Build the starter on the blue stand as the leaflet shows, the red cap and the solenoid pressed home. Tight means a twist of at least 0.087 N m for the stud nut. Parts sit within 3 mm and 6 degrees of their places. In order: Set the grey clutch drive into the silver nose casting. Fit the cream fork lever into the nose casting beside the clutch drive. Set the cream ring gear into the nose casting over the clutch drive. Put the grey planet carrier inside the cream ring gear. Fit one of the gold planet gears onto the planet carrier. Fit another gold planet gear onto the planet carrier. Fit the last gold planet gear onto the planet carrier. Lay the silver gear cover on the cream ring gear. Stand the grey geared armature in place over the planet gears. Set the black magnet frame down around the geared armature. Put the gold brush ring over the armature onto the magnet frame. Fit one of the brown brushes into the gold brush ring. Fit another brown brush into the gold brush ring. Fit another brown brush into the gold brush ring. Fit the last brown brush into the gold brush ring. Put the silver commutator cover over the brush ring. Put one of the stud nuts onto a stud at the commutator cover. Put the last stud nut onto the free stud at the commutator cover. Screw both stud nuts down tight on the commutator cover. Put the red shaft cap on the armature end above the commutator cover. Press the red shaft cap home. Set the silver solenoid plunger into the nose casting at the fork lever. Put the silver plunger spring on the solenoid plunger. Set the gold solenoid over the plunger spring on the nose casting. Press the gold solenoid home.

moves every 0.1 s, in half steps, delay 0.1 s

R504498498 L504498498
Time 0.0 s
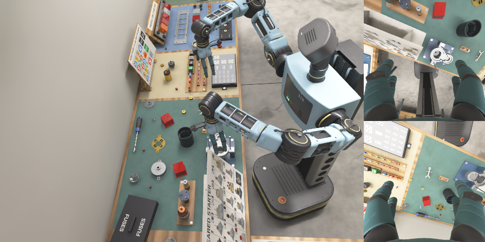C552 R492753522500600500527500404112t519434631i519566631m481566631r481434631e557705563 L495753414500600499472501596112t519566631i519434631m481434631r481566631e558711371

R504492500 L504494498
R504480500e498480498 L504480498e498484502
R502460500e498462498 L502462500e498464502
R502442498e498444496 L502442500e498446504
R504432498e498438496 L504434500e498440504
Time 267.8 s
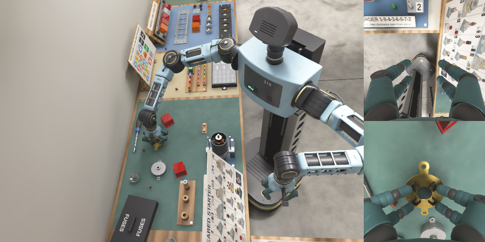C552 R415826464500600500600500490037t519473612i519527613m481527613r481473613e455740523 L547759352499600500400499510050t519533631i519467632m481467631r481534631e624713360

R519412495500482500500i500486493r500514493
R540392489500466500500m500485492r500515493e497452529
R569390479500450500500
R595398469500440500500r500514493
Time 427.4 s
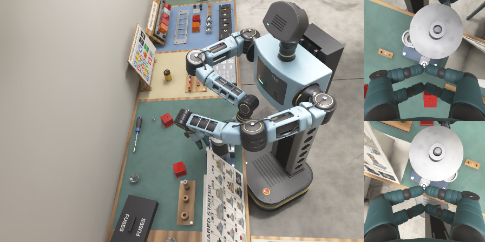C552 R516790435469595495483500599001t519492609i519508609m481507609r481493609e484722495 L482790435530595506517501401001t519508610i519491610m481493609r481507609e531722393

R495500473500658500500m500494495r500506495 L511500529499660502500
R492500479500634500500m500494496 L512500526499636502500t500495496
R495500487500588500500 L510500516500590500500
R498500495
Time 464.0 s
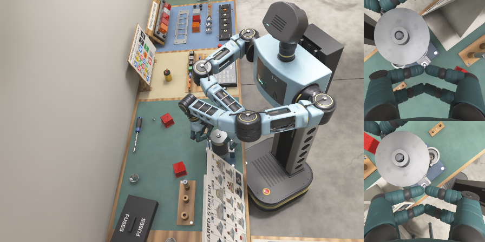C552 R515791431477595521568500573000t519492609i519508609m481505608r481494608e490728484 L483791439522595479432500426000t519508609i519492609m481494607r481506607e528721402

R512500526500362500500t500498500i500502500m500502500r500498500 L493500477500362500500t500502500i500498500m500498500r500502500
R510500527500354500500t500496500i500504500m500503500r500497500 L495500473500354500500t500503500i500497500m500497500r500503500e513504453
R505500522502390501500t500497500m500503499r500497499 L498500479500390500500
R505498513500436500500i500502500m500503500 L501498487500436500500r500503500
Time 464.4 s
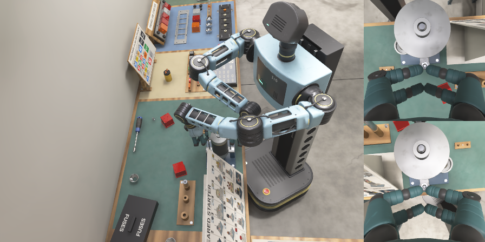C552 R516791434469595502507500600005t519489609i519511609m481508609r481492608e487724489 L482791436530595498494500400004t519510609i519490609m481492608r481508608e529723398

Rm500503500r500498500 Lm500498500
Rr500498501 Lm500498501r500502501
Lr500502501
hold
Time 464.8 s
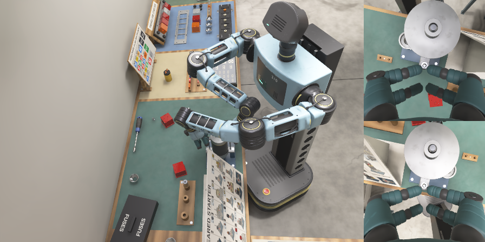C552 R517791435469595496488500599007t519488609i519512609m481511609r481489609e485722493 L482791435530595504513500401006t519511609i519489609m481489608r481510608e530722395

R499500506500474500500t500505500i500495500m500495501r500505501 L502498496501474498500t500495500i500505500m500504501r500496501
R496500514500428500500 L503498488501428498500
R496500514500434500500t500505500i500495500m500495500r500505500 L503498488501436498500t500495500i500505500m500505500
R502500501500500500500t500501499i500499499m500500499r500501499 L502498501501500498500t500499500i500501500m500501500r500499500
R504500486500578500500t500502498i500496497m500498497r500503497 L499500517500580500500t500498498i500503497m500502498r500498498
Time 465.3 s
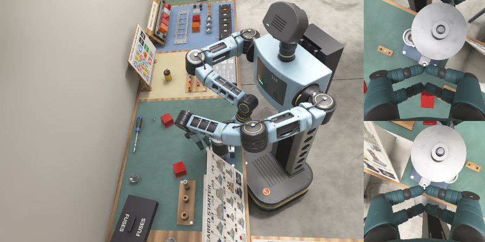C552 R516791436471595489464500593001t519492610i519509610m481507610r481493610e483721497 L482791434529595511536500407001t519508610i519492610m481493609r481507609e531722391

R504502478500630500500t500503496i500495495m500496496r500504496 L501500527502632501500t500496496i500507494m500505496r500495495
R499500473500652500500t500504497i500494495r500505496 L504500530501652503500t500495495i500508493m500506494r500493494
R493500472502658501500i500493496m500495497 L510500531502660501500m500506495r500494495
R492500479502634501500t500505497i500493496m500495497r500505497 L512500526499636502500t500494496i500509494m500506496r500494496e494478537
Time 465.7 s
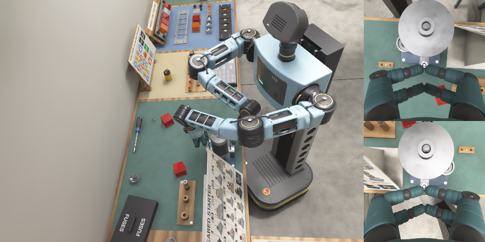C552 R516791433471595508525500597001t519492609i519509609m481506608r481494608e488726487 L482791437530595493475501403001t519509609i519491609m481494607r481506607e528722401

R495500487501586503500i500492495m500494496r500505496 L510498516500590500500i500509494
R498500495499542502500t500506496r500506496
hold
Rt500505497i500493495m500495497r500505497
